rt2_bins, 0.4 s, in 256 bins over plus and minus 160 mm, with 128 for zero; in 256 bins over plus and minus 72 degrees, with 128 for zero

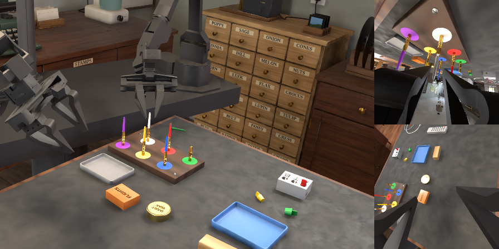R 514 -234 201, 42 49 -77, 62 -77 -15, 66. L 312 98 94, 70 -41 -59, 52 85 2, 20. Camera 1185 -601 597, -65 63 -42, 65 75 10

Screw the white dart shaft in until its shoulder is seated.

0 128 128 128 128 128 128 0 128 120 130 142 150 154 177
